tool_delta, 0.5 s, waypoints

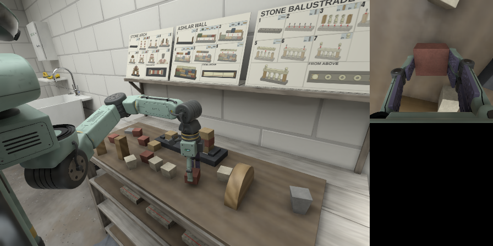R 2 434 578, 0 100 0, 30 0 95, 54. Base. Camera 498, -2 37 93, 100 7 0

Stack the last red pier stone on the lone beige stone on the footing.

R590649430500500434493 B500500500
